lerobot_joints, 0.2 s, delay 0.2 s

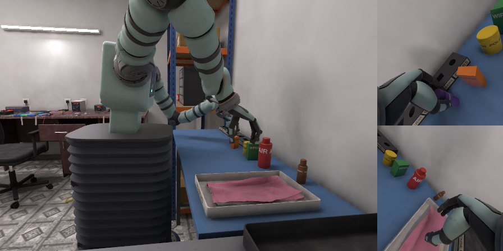R joints 110 94 -126 141 52 -57 107, 402 -289 151, 0 0 -100, 100 1 0, 49, tips 12 9 104, 18 70 105, 4 70 105. L joints 29 23 -20 109 44 -105 64, 512 168 57, 0 1 -100, -100 3 0, 16, tips 13 -23 105, 17 -52 106, 4 -52 106. Torso joints 241. Base. Camera 187 -861 308, 8 98 -19, 100 -8 1
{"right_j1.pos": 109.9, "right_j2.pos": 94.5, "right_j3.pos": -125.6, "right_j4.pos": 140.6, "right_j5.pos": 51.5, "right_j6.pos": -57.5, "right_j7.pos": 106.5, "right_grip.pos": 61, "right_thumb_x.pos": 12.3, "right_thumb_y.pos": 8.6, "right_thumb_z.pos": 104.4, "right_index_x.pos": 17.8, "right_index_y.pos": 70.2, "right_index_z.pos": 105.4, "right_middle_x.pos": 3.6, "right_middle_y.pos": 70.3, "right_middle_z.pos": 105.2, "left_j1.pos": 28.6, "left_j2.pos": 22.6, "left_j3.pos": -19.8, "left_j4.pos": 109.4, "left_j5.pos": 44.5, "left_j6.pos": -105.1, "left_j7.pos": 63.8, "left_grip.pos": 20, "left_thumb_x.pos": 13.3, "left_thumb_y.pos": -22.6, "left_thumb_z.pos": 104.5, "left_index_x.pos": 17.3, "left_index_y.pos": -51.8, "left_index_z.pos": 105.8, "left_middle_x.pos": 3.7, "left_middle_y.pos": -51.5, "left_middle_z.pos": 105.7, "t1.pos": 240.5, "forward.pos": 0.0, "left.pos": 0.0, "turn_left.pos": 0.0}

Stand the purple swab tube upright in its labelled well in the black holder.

{"right_j1.pos": 109.9, "right_j2.pos": 94.5, "right_j3.pos": -125.6, "right_j4.pos": 140.6, "right_j5.pos": 51.5, "right_j6.pos": -57.5, "right_j7.pos": 106.5, "right_grip.pos": 61, "right_thumb_x.pos": 12.4, "right_thumb_y.pos": 9.1, "right_thumb_z.pos": 104.4, "right_index_x.pos": 17.7, "right_index_y.pos": 70.4, "right_index_z.pos": 105.4, "right_middle_x.pos": 3.6, "right_middle_y.pos": 70.5, "right_middle_z.pos": 105.2, "left_j1.pos": 30.2, "left_j2.pos": 21.9, "left_j3.pos": -18.2, "left_j4.pos": 110.7, "left_j5.pos": 47.3, "left_j6.pos": -109.9, "left_j7.pos": 65.1, "left_grip.pos": 2, "left_thumb_x.pos": 14.2, "left_thumb_y.pos": -34.0, "left_thumb_z.pos": 101.6, "left_index_x.pos": 16.9, "left_index_y.pos": -43.8, "left_index_z.pos": 103.4, "left_middle_x.pos": 3.8, "left_middle_y.pos": -47.7, "left_middle_z.pos": 104.3, "t1.pos": 240.6, "forward.pos": 0.0, "left.pos": 0.1, "turn_left.pos": 0.0}
